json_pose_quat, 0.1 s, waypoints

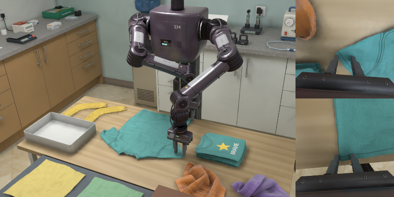R 215 133 20, 0 0 -100, -1 -100 0, 31. L 522 201 21, 0 0 -100, -10 -99 0, 34. Base. Camera 1670 667 985, -77 -42 -47, -45 89 -5
{"right": {"position": [0.215, 0.133, 0.020], "rotation": [0.001, 1.000, -0.007, -0.002], "gripper": 0.031}, "left": {"position": [0.522, 0.201, 0.021], "rotation": [0.001, 0.999, -0.051, 0.000], "gripper": 0.034}, "base": [0.000, 0.000, 0.000]}

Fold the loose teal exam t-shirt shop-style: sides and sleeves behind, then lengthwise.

{"right": {"position": [0.216, 0.128, 0.015], "rotation": [0.000, 1.000, -0.002, 0.000]}, "left": {"position": [0.529, 0.200, 0.017], "rotation": [0.000, 0.999, -0.048, 0.000]}}
